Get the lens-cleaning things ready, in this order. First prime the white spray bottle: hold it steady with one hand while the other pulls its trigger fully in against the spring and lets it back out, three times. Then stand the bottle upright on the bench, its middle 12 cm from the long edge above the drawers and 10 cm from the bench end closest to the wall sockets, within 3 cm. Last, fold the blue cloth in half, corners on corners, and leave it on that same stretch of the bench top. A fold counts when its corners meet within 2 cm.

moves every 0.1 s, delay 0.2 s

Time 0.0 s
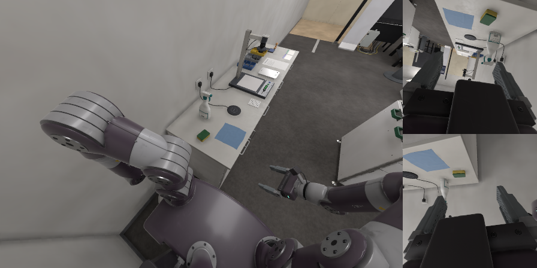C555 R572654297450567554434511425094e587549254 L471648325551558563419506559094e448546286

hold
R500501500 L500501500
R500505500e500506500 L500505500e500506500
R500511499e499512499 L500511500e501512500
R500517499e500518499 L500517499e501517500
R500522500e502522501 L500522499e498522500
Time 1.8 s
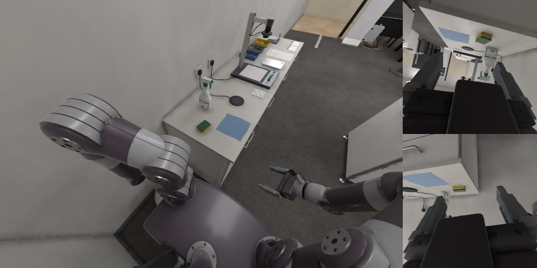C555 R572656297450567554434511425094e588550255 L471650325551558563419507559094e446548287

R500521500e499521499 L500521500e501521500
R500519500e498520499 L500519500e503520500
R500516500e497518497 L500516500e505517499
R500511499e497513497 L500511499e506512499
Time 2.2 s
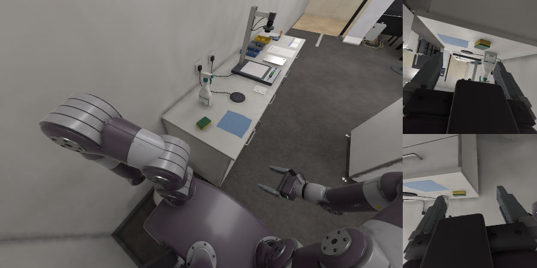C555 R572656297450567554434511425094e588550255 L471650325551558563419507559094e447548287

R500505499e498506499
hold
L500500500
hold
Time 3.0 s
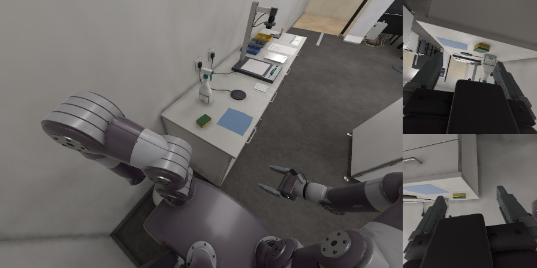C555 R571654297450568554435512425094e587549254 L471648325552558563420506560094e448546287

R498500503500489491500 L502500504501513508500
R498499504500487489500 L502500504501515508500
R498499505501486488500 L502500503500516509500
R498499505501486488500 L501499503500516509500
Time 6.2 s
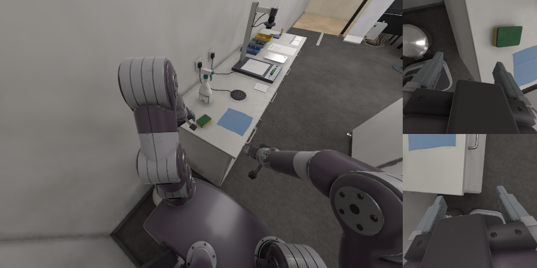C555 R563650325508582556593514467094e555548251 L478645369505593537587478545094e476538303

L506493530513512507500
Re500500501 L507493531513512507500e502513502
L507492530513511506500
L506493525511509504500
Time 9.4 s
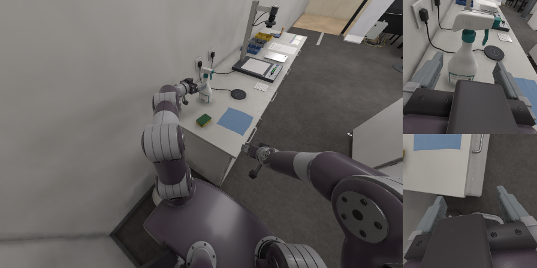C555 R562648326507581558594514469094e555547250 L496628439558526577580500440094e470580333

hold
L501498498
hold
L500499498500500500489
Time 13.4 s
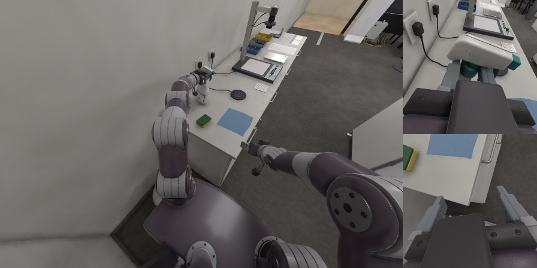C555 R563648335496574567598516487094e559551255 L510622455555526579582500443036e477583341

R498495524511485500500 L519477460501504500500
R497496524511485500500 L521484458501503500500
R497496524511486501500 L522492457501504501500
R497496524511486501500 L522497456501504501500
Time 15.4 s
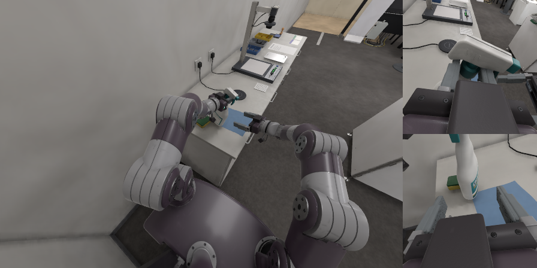C555 R554645377431531565569500572094e577580291 L538623396567526570572499431035e484562305

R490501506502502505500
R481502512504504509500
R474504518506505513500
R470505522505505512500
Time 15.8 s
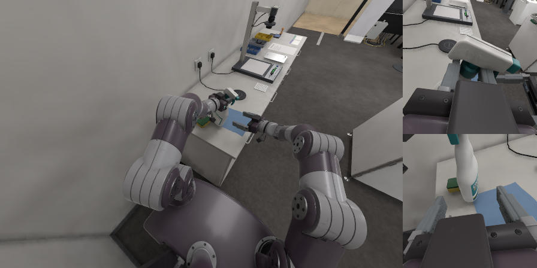C555 R551645379431527567570502571094e574584293 L538623396567526570572499431035e483562305

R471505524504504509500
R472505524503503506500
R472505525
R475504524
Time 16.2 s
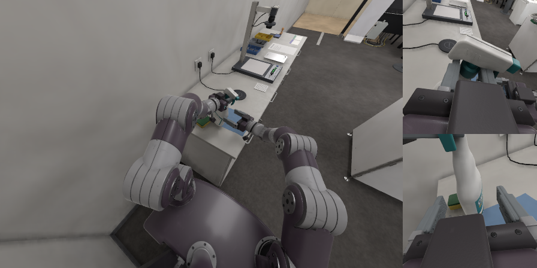C555 R538648390432512573573509567094e567596299 L538623396567526570572499431035e484562305

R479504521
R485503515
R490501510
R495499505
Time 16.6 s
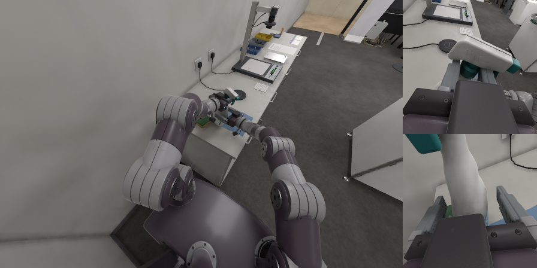C555 R528651400432510573574510567094e561605303 L538623396567526570572499431035e484562305

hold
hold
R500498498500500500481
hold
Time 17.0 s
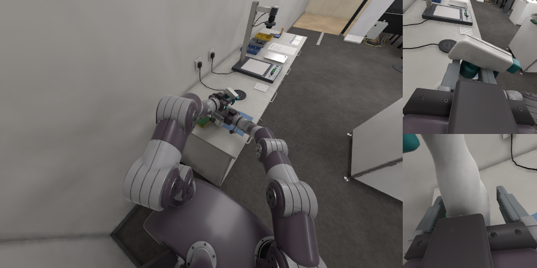C555 R526651403433510573574509566094e560607303 L538623396567526570572499431035e484562305

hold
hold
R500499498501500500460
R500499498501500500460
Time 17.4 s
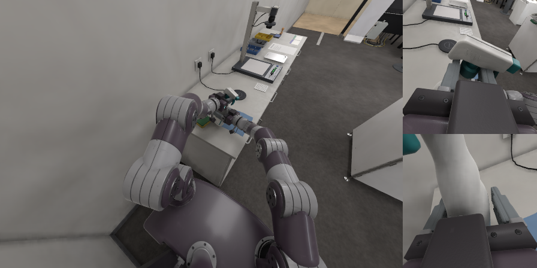C555 R526651403433511573574510566075e560607303 L538623396567526570572499431035e484562305

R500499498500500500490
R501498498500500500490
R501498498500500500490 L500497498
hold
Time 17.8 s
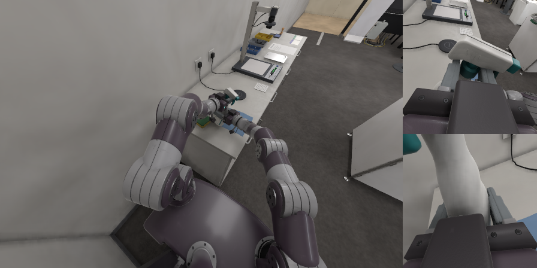C555 R526651403433510573574510567062e560607303 L538623396567526570572499431035e484562305

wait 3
L500500498501500501510
L499502497501500501508
L495501492
L489500486
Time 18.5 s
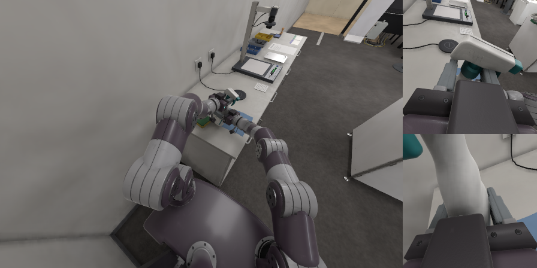C555 R526652403433511573574510566062e560607303 L538623396567526570572500431043e484563305

L485500482
L486500481500500500540
L495504483500501500540
R501497498500500499500 L503506487500502500537
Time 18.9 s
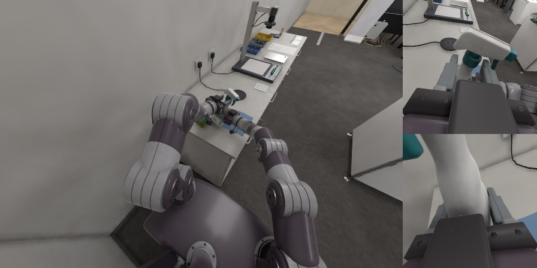C555 R526652403433511573574510567062e560607303 L532623390567526570572500431057e482558303

R503498498500500498500 L504505492499502500500
R505499496499499496500 L502502496
R507500494497497493500
R509500493496497491500
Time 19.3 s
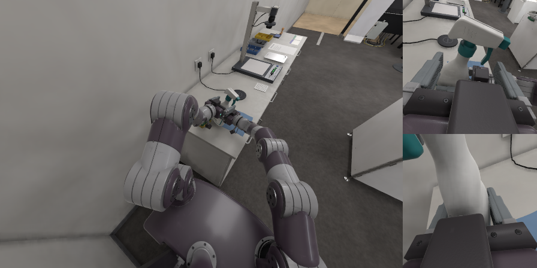C555 R527652403433514573574508567062e561606303 L533625387568526568571500430094e482558303

R510499493496497490500
R509500494497497491500
R507499495498498493500
R504498496498498496500
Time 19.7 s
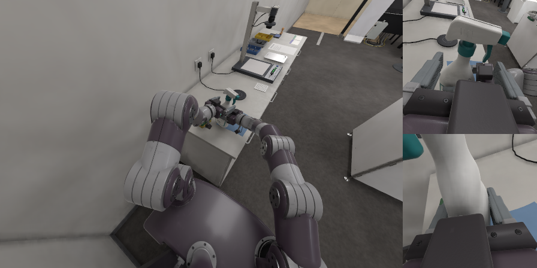C555 R531653400432527568571502570062e563601303 L533625387568526568571500429094e482558303

R502498497499499498500
hold
hold
L500498498
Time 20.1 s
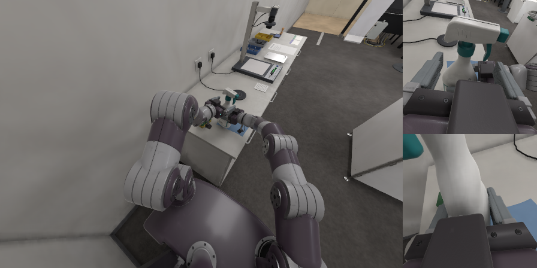C555 R532654400432531567570500571062e563600303 L533625387568526568571500429094e482558303

hold
hold
L500499498
L500500498
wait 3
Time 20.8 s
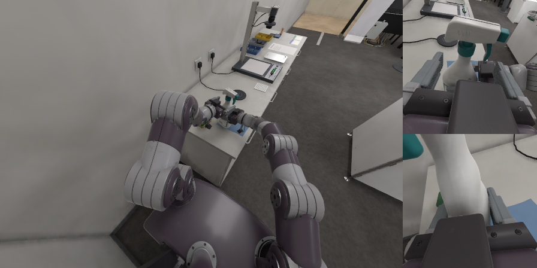C555 R532654400432531567570500571062e563600303 L533626387568526568571500429094e482558303

L506499501501500500490
L512500505501500500484
L516500510500500500500
L517499513
L514498511
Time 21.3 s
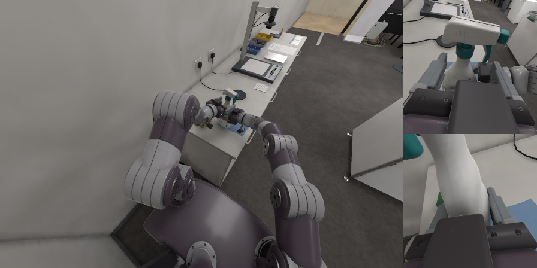C555 R532654400433531567570500571062e563599303 L537626390568526568571500429078e484559306

L509498507500500500488
L504498503
L499498501500500500490
L497499501
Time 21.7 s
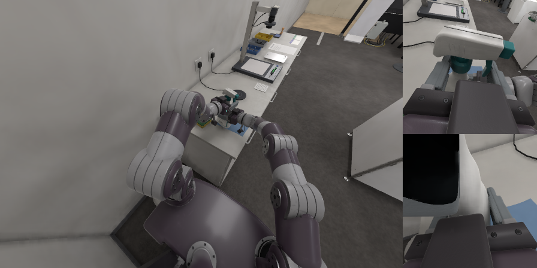C555 R532654400432531567570501571062e563599302 L542626394568526568571500429066e486561309

L498499500500500500490
L499499500501500500490
L500498499501500500490
L501498498500500500490
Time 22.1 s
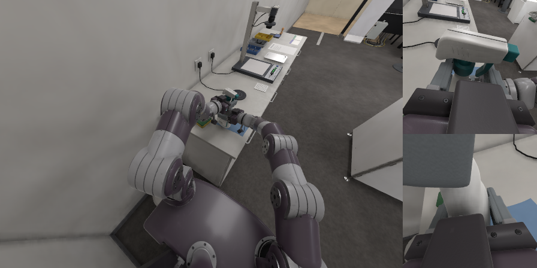C555 R532654400433531567571500571062e563600303 L541626395568526568571499430056e486561310

L502498496
L503499495501500501510
L504499494500500500514
L504498495
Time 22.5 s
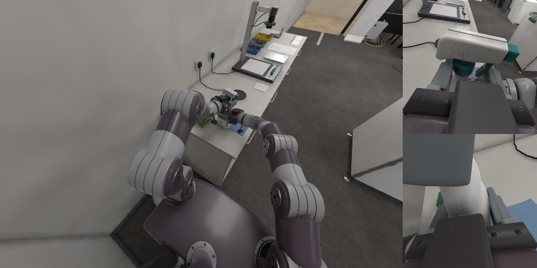C555 R532654400432531567570500571062e564599303 L541626395568526569571500430058e486561309

hold
hold
hold
L498499499500500500496
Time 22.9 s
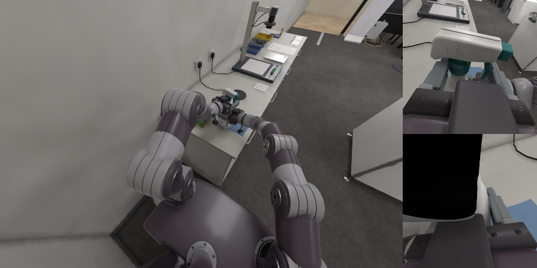C555 R532654400432531567570500571062e563600303 L542626394568526569571500430070e486561309

L497499501500500500486
L497499502
L498499501501500500490
L498498500501500500490
L499498499500500501490
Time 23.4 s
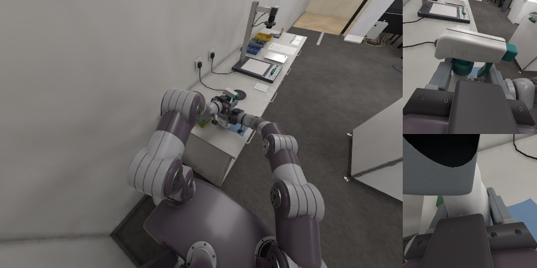C555 R532654400433531567571500571062e563600303 L541626395568526569571499430056e486561310

L501498498500501501490
L502498496501501500503
L503498495501500500500
L504499495501500501507
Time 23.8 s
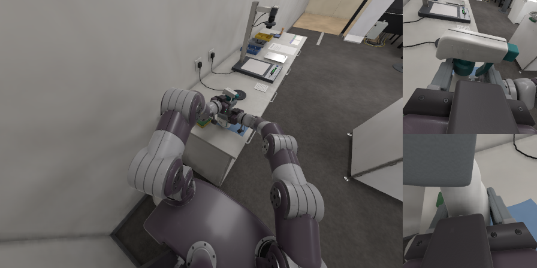C555 R532654400433531567571500571061e563599303 L541626395568526568571499430062e486561310

L504499495
L502499496
hold
hold
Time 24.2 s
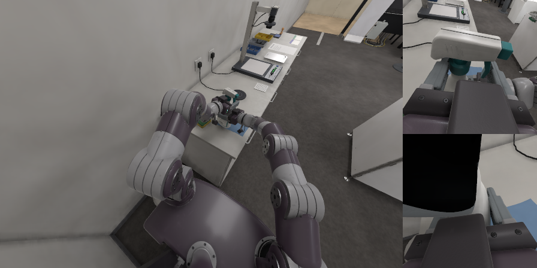C555 R532654400432531567570500571061e563600303 L542626394568526569571500430069e486561309

L499499500500500500497
L497499501
L496498501500500500490
L497498501500500500477
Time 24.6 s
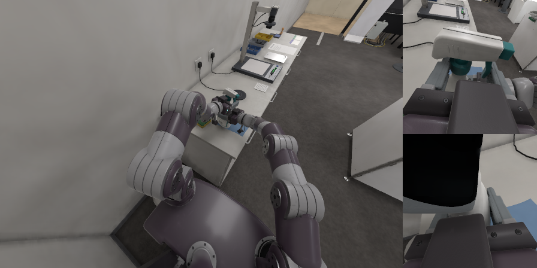C555 R532654400432531567570500571061e563600303 L542626394568526568571500429066e486561309

hold
L500498499
L501498498
L502498496500500500503
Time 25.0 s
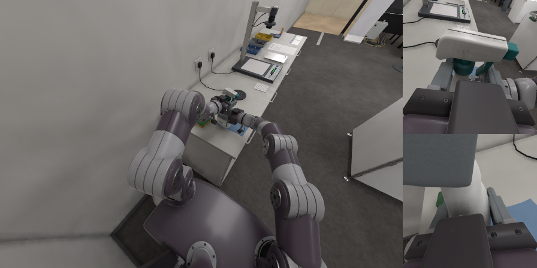C555 R532654400433531567570500571061e563599303 L541626395568527568571500430055e486561310

L503498495
L504498494500500499514
L504498494
hold
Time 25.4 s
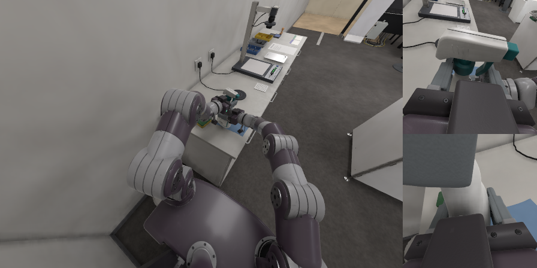C555 R533654400432531567570500571061e564599302 L542626394567526569571501430055e486561309

L501499497
hold
hold
hold
hold
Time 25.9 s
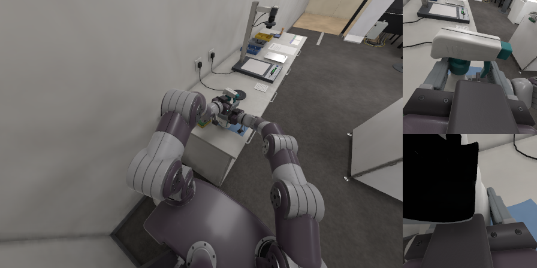C555 R532654400432531567570500571061e563600303 L542626394568526569571499430069e486561309

L497499494500500500504
L492499490500501500509
L485498485500501501500
L480499481500502502500
L479500483499505505500
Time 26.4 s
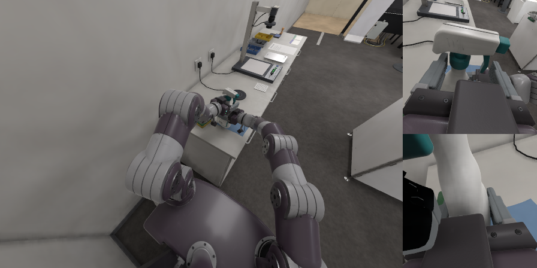C555 R532654400432531567570500571061e563599302 L539626390568527568571500429078e484559306

L479503487497507507500
L480506493495509510500
R501497498 L481508498494511511500
R502496495500501500500 L482510502494512512500
